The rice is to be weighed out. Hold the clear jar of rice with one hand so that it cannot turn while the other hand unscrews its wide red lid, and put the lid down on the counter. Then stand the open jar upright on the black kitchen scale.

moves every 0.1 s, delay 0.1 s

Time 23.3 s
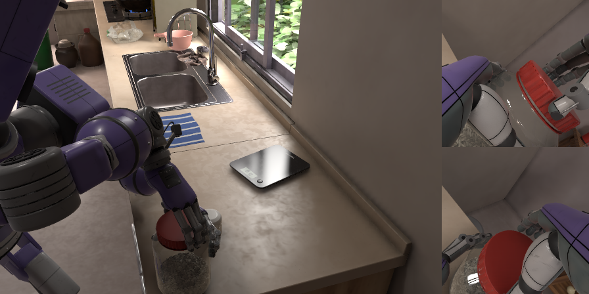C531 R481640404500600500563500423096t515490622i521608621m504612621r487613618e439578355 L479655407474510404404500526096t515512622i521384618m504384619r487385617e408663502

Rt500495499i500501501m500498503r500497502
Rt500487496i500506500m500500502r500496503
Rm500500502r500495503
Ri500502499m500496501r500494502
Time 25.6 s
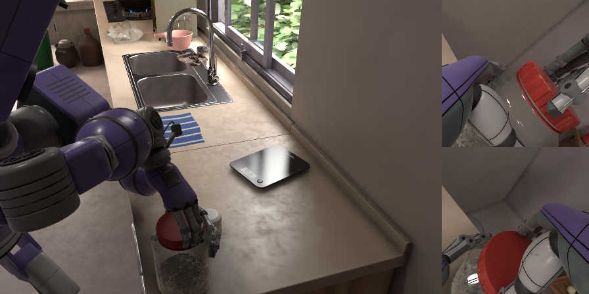C531 R481640404500600501563501422091t515493624i521599626m503599625r487597622e439578354 L479655407474510404403500526096t515512622i521384618m504384619r487385617e408663502

R500501501500492500500 L497500492t501446498m500522504
R499502502500488500500e500506491
R499502504500484500500e501512488 L497500495
R499502504500482500500t497555494r503493500e500510487
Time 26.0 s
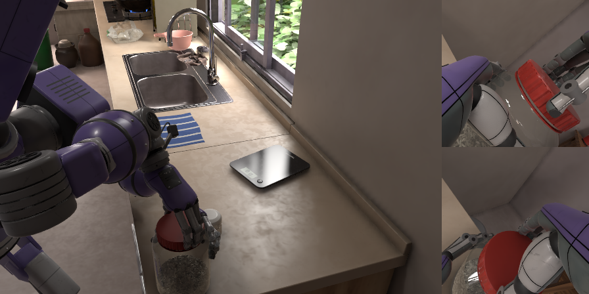C531 R481640403500600500570500428091t518494624i519600626m501599625r486596622e438578352 L479655405476510404403501525096t515512622i521384618m504384620r487385617e408663501

R499502505500482500500e498504487
R499503505501481500500t488555494i502465503m505477498
R499503505501480500500t484555494i503465503m506477498r502496500e497507484
R499503505500479500500t480554493m508477498r503498500e498514482 Lt499447498m501523504r501511504
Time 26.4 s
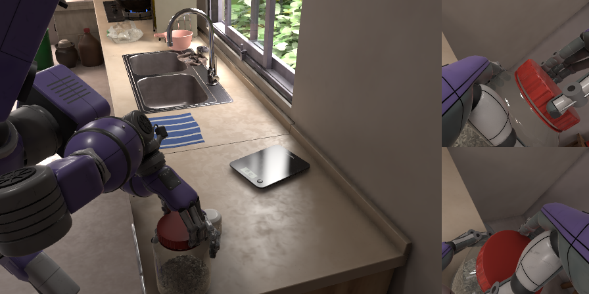C531 R481640403500600500583500444090t528495624i518601626m498598625r486594622e438581346 L479655405478510403402501522096t516511622i521383617m504383619r487385616e407663501

R498503505500478500500t476554493m509476498e497511483
R498503505500477500500e495506482
R498503505501478501500
R498503505501483501500i503465503m510475498
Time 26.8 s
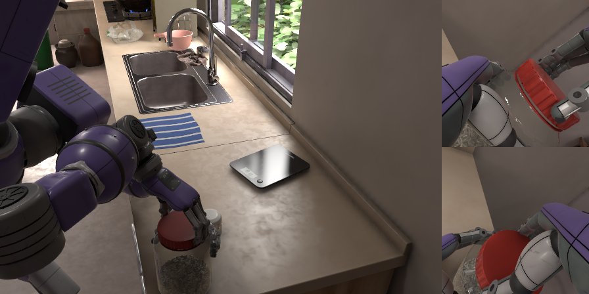C531 R481640403500600499593500464089t530496624i518601626m498598625r486594622e436584339 L479655405481510402402501520096t516511622i521383617m504383619r487384616e406663501

R498503505500488500500t477555492r503495500
Rt481555492i502467502r503492501 Lt498448498m501524504r501512504
Rt493556493i499472502m505475498r500490501
R500501500501495500500t503556495
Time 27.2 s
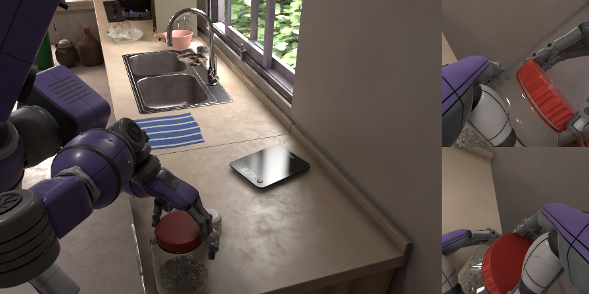C531 R480640405500600500596500474090t502493622i524596627m505600626r491600621e436584338 L479655404477510403403500523096t515511622i521383617m504383620r487385617e408664501

R500501500501490501500t510556496i495476501r497489502 L500500501
R500501500500481501500t514556497 L501500504
R499502499500466501500t516556497m501475498r496489502 L501500506
R499502499500454500500t514557496r496490501 L501500507
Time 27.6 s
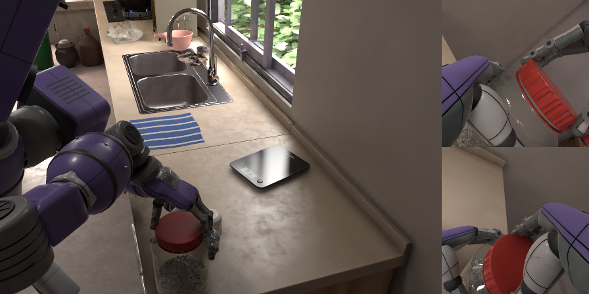C531 R480640405500600500600500495090t503492622i525595627m506600626r490599622e433586331 L479655405474510404403500526096t515511622i521383617m504383620r487385617e409663502

R499502498500449500500t511558496m502476498r497492501
R499502498500449500500e486510475
R500502498501460500500
R501502498501474500500t502558494i495474501m502477498r500494500
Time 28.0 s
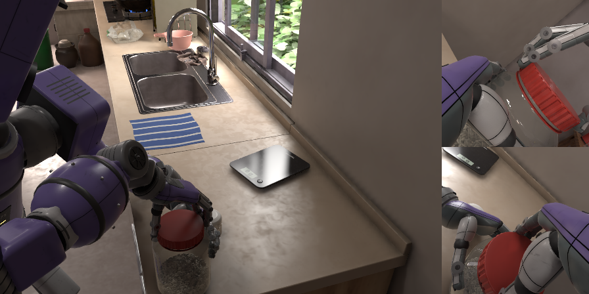C531 R479640405499600499582501557091t515492624i524596627m505599626r487596622e428589323 L479655406474510404403500526096t514511622i521383617m504383620r487385617e408663502

R501502499501486500500
hold
hold
R500500500500500500500t498557494i496472502r501493501 L500500501
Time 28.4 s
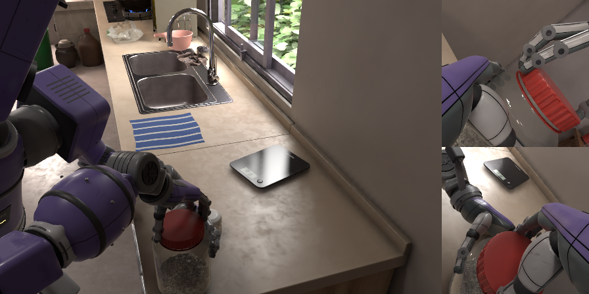C531 R479640405499600500566501575091t518492624i523597627m504599626r487596622e427592321 L479655406474510404403500526096t514511622i521383617m504383620r487385617e408663502

hold
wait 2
R500500500500500500500t497557494m504476498r501494500
hold
hold
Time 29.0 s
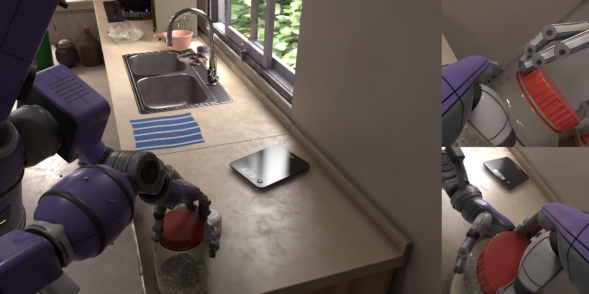C531 R479640405499600500567501574091t518493624i523598627m504599626r488596622e427592321 L479655406474510404403500526096t514511622i521383618m504383620r487385617e408663502

Lt500449498i500531507m500524503r501513504
Rt497556494i495471502r501493501
R501501499500499500500t497529502i497486502m502488500r501496500
R501502499501497500500t501500500i500499500m500499500r499500500
R501503498501496499500t500499500i500501500m500501500r500501500
R501503498500496500500t499499500i500501500m500502500r500502500
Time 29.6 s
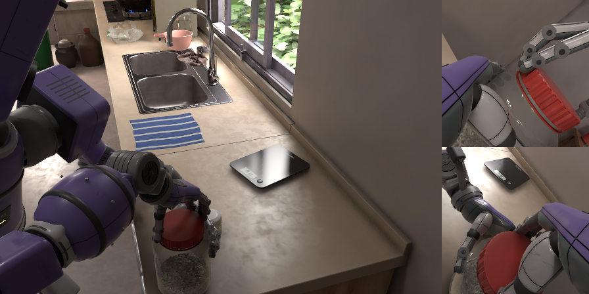C531 R479640405499600500566500576093t518491623i523599626m504600626r488597622e427592321 L479655406474510404403500526096t515511622i521383617m504383620r487385617e408663502

Rt498499500i500501500m501502500r500503500
R500502499500501500500i499500500m501502500r500503500
R499502499500503500500t498493497i498508496m500508498r500512498
R499502499500503500500t497487493i497519489m499513495r500516495
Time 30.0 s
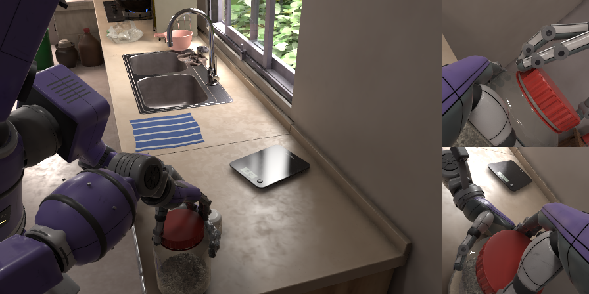C531 R479640404500600500564500577096t518488623i524603625m505602626r488600622e427593320 L479655406474510404403500526096t515511622i521383618m504383620r487385617e408663502

R500502499500508500500t498490494i497520487m499511495r500513495
R501501500500518500500t499496497i498510492
R500500501499528501500t502501500i500498501
R500500501499538501500t499501501i500494505
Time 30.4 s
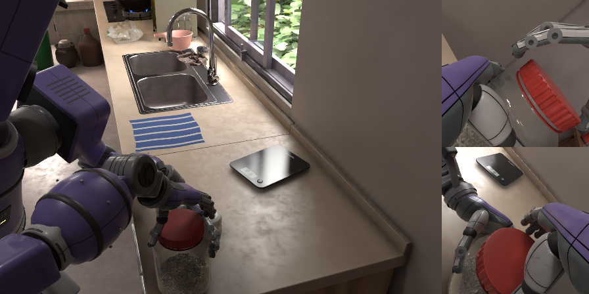C531 R479641404500600500574500567096t515477617i521621614m504615621r488615617e427591320 L479655406474510404404500526096t515511622i521384618m504383620r487385617e408663502

R501499501500543500500t499498499i500496503m500495503r500495503
R502499501500544499500t499503501i500493504
R502500501500545499500t500504502i500493504m500495503r500495503
R501500501500545500500m500495502r500495503
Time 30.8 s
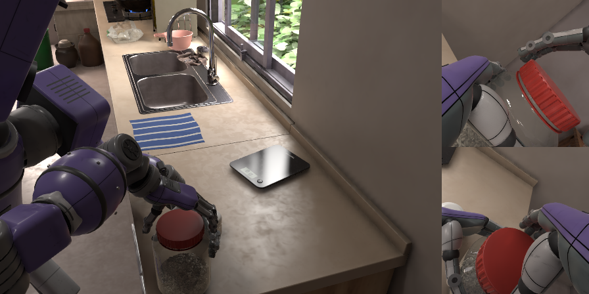C531 R480641404500600500599500511096t515478618i521615619m504611623r488612619e431585329 L479655407474510404404500526096t515511622i521384618m504383620r487385617e408663502

R501500501499544501500t500502502i500494503m500495502r500495502
R501500500499545501500t500502502i500494503m500495502r500494501
R501500500499541500500t500505503m500496501r500494500
R500500500499533500500t500506503i500496502m500495500r500495500
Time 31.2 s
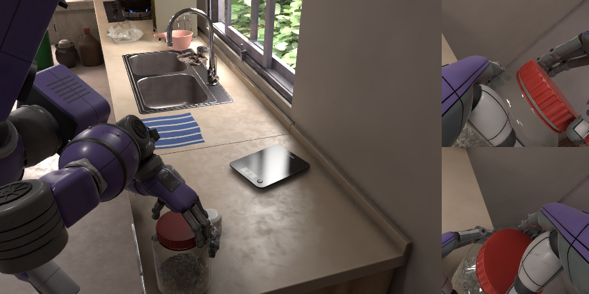C531 R480641404500600501580501440096t515482621i521606624m504605626r488604622e439584348 L479655407474510404404500526096t515511622i521384618m504383620r487385617e408663502

R500501500499523500500t500508503i500496501r500495500
Rt500506502i500501500m500496500r500495500
R499500500500498501500t500501500m500495500r500495500
R499500500500488500500t501504501i500495501m500498500
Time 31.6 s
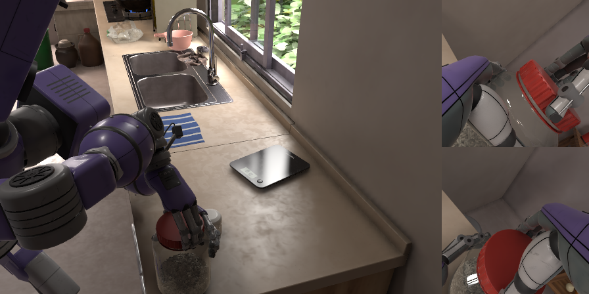C531 R481641404500600500562500421096t514488623i521605624m504601625r488598621e440584353 L479655407474510404404500526096t515511622i521384618m504383620r487385617e408663502

R499500500500476500500t500512503i500489503m500496500
R499500501500462500500t498521504i500486503m500494500
R499500501500454500500t497521504m501493501r500496501
R498501500500451500500t497523504i499487502m501490501 Lt500450498i499531507
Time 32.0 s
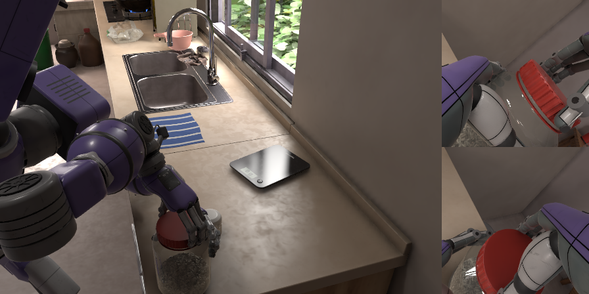C531 R480641404500600500584500446096t516490624i521601625m503601625r488596621e438583346 L479655407474510404403500526096t515511622i521384618m504384620r487385617e408663502

R498501499500450500500t497523504m501490500
R498501499501451501500i499488501
R498501499501451501500t496523504r501497500
R498501499501452500500
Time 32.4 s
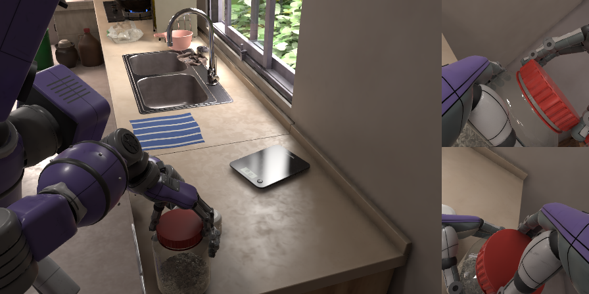C531 R480640404499600500596501526095t516490624i521599625m504600625r487596622e429587325 L479655407474510404403500526096t515512622i521384618m504384620r487385617e408663502

R499501498501459499500
R499501498501470499500
R500501499501481500500t498513503i500494501m501494500r500498500
R500501499501489500500t500501500i500499500m500499500r500499500
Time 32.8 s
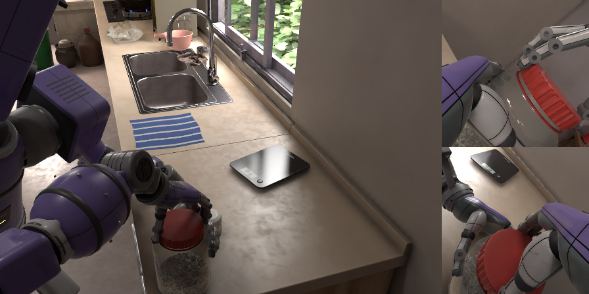C531 R479640404500600499572500570096t515490624i521600625m504600625r488596622e427591321 L479655406474510404403500526096t515512622i521384618m504384620r487385617e408663502

R500501499501495500500t500499500i500501500m500501500r500501500
R500501499501497500500t500499499i500501500m500501500r500502500
Rt499498499i500502500m500502500r500502500
R500500500500501500500t499497499i500502500m500502500r500503500
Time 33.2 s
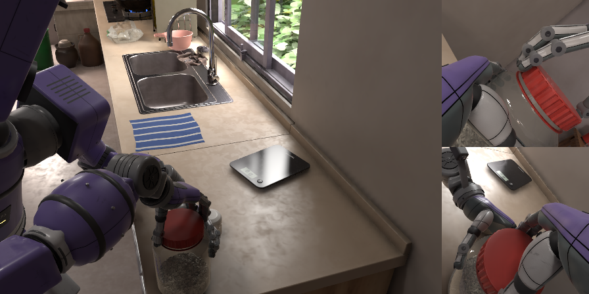C531 R479641404500600500563500577096t516488623i522602624m504603625r488598621e427593320 L479655407474510404403500526096t515512622i521384618m504384620r487385617e408663502

R500500500500502500500t500493497i499508497m500508498r500511498
R500500500500502500500t500490494i499514493m500512495r500516495 Lt500450499m501524503r500514504
R500500500500508500500t500494496i499512494e500491502
R501500501500517500500i500505497r500507497
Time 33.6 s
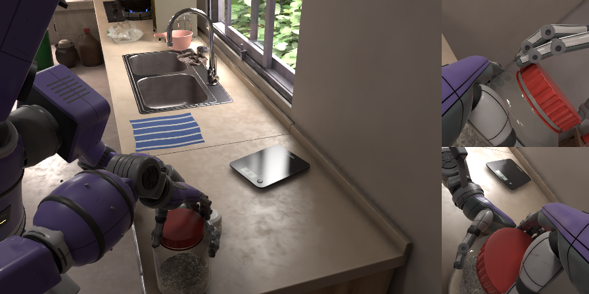C531 R479641404500600500565500576096t515482620i521611621m503610623r488609620e427593320 L479655407474510404404500526096t515512622i521384618m504384620r487385617e408663502

R501500501500527500500t502500500i500499500
R501500501500538500500t501500500
R501500501500543500500t500499499i500494503m501495503r500495503
R501500501500545500500t499503502i500495503
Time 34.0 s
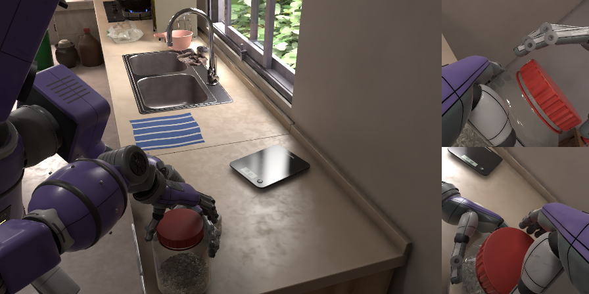C531 R479641404500600500589500546096t516479618i521615619m503616620r488615617e428587323 L479655407474510404404500526096t515512622i521384618m504384620r487385617e408663502

R502500501500545500500t499504502m500495503r500495503
R502500500499545500500i500496503m500495503r500495503
R501500500499545500500t500503501i500496502m500495502r500495502
R501500500499544500500t500504503i500494503m500495502r500494501
